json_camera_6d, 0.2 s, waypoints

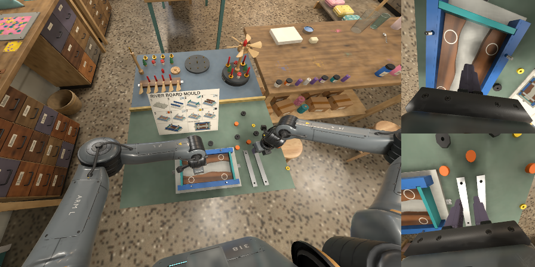R 326 100 776, 0 39 92, 98 -18 8, 26. L -17 188 756, 0 39 92, -21 -90 38, 0. Base. Head -12 67. Camera 1706, 0 -39 -92
{"right": {"position": [0.326, 0.100, 0.776], "rotation": [-0.200, -0.903, 0.381, 0.980, -0.184, 0.078], "gripper": 0.026}, "left": {"position": [-0.017, 0.188, 0.756], "rotation": [-0.979, 0.190, -0.078, -0.205, -0.902, 0.379], "gripper": 0.000}, "base": [0.000, 0.000, 0.000], "head": [-0.202, 1.170]}

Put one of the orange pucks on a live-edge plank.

{"right": {"position": [0.326, 0.101, 0.776], "rotation": [-0.199, -0.903, 0.380, 0.980, -0.184, 0.078], "gripper": 0.026}, "left": {"position": [-0.017, 0.188, 0.756], "rotation": [-0.979, 0.190, -0.078, -0.205, -0.902, 0.380], "gripper": 0.000}, "base": [-0.001, -0.013, 0.090], "head": [-0.202, 1.170]}
